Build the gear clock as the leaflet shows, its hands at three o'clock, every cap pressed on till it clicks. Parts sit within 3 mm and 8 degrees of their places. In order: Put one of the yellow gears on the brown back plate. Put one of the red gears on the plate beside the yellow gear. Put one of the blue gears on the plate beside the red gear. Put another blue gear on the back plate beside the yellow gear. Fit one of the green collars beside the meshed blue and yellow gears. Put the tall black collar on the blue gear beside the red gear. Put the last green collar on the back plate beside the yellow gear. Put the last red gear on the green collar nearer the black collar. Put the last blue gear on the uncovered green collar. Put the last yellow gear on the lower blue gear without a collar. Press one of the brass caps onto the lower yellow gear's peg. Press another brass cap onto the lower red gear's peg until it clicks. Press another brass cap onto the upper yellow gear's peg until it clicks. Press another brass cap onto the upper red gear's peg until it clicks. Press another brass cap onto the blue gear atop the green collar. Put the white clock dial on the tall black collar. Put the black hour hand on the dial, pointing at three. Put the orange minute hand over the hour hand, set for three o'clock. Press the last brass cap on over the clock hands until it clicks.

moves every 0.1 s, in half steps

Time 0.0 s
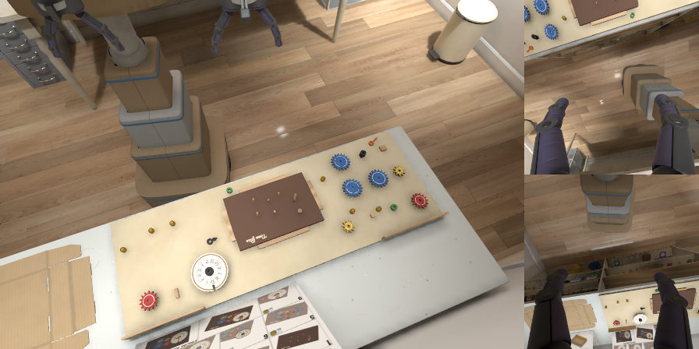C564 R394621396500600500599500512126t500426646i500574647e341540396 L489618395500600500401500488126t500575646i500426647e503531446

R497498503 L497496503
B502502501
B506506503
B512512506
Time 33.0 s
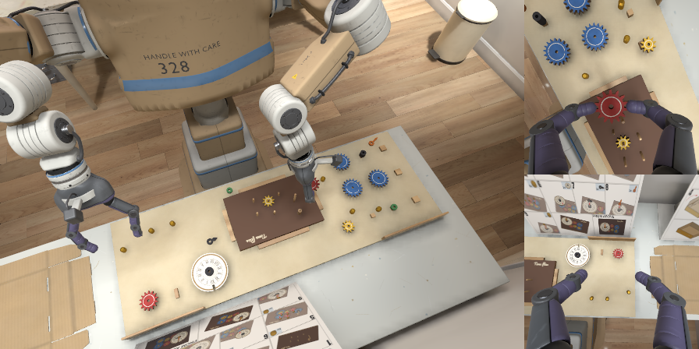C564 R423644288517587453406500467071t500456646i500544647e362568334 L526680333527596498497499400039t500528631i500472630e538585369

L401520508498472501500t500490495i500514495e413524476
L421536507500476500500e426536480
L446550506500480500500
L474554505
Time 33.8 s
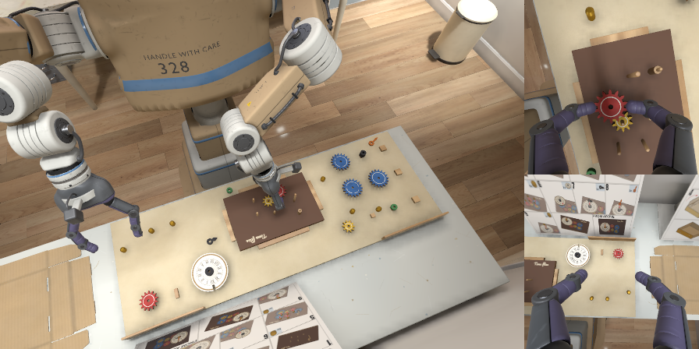C564 R423644288517587453406500467071t500456646i500544647e362568334 L508694334527596503517498401039t500527630i500471631e521597364

hold
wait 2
L503498503
L505498503
L505498503
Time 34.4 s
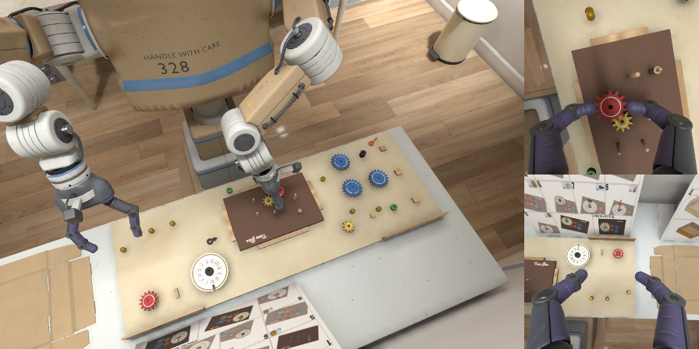C564 R423644288517587453406500467071t500456646i500544647e362568334 L508694333527596503517498401039t500527630i500471631e521597364

hold
hold
L501498502500498500500
L501500502502496499500
L501504502
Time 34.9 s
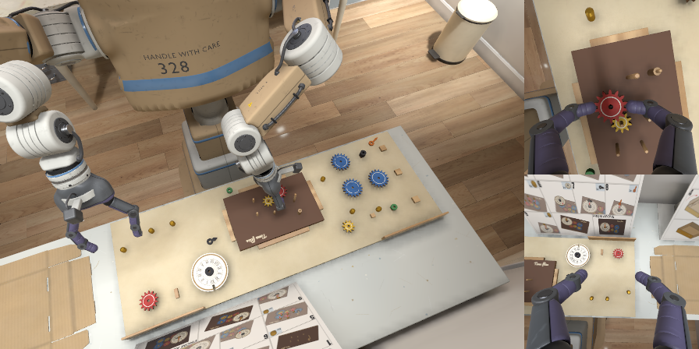C564 R423644288517587453406500467071t500456646i500544647e362568334 L509694333527596504518499402039t500527630i500471631e521597364

L501508502
L501512502
L503514503
L503514503
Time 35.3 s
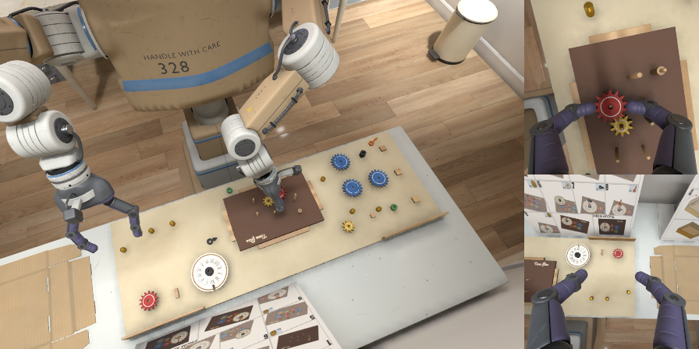C564 R423644288517587453406500467071t500456646i500544647e362568334 L509697333527596504518499402039t500527630i500471631e520600364

L501510504
L501504504
hold
hold
L501496502t500495498i500507498
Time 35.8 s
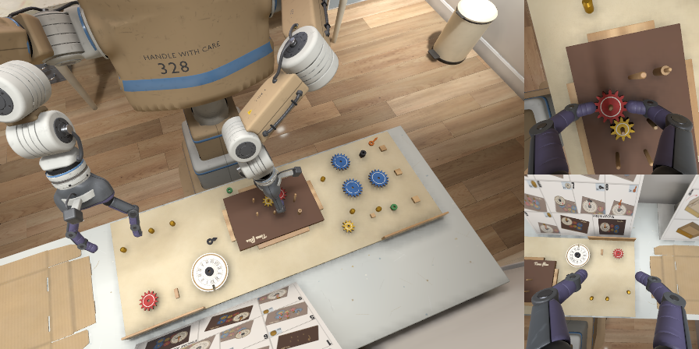C564 R423644288517587453406500467071t500456646i500544647e362568334 L509699333527596504518499402039t500527630i500471631e520601363

L501494502t500499500i500501500
Lt500502500i500498500
L501492504t500505500i500496501
L501474504t500505500i500496502
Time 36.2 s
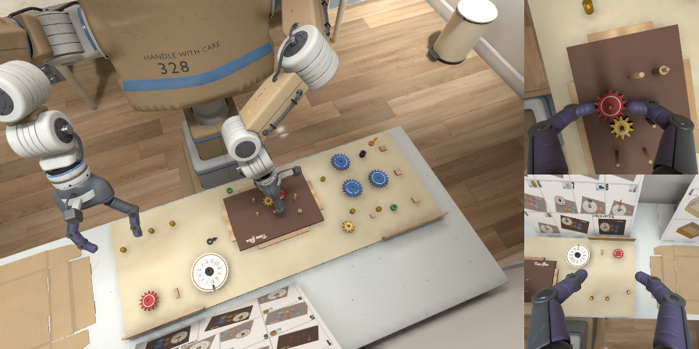C564 R423644288517587453406500467071t500456646i500544647e362568334 L509698333527596504518499402045t500530630i500469631e520600364

L501454504
L508434506t500502501i500499500
L521424507501502498500t500503504i500495505
L551436511503504495500t500505507i500496505
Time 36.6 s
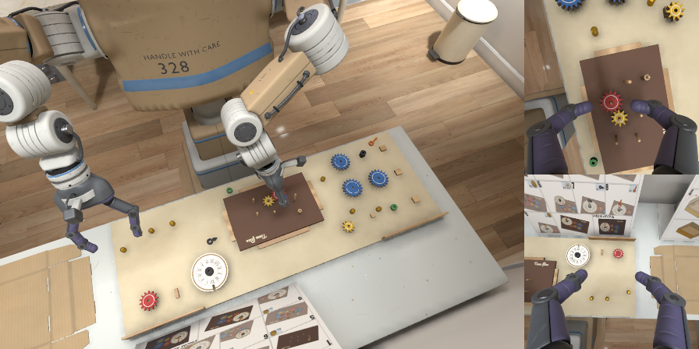C564 R423644288517587453406500467071t500456646i500544647e362568334 L511684334528596504517499401053t500534633i500465635e523591365

L581454516502506491500e538446519
L596470520502506491500e547454521
L601480522502506491500e551468519
L603490522504506491500e554486516
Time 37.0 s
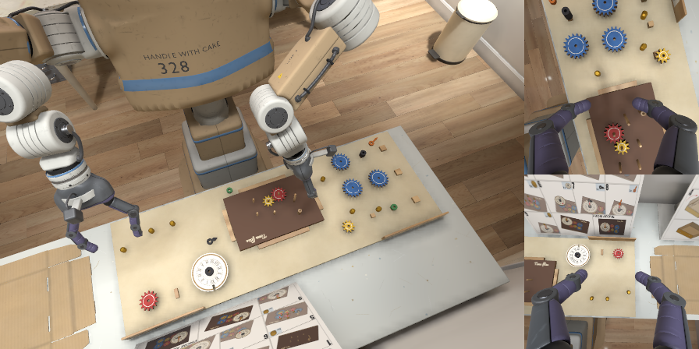C564 R423644288517587453406500467071t500456646i500544647e362568334 L532679337534594503513499401058t500537638i500463638e533582369

L603494520501506489500t500500499e554494516
L603498520501506489500e559504517
L603500522501506489500e555504518
L603506522501506489500
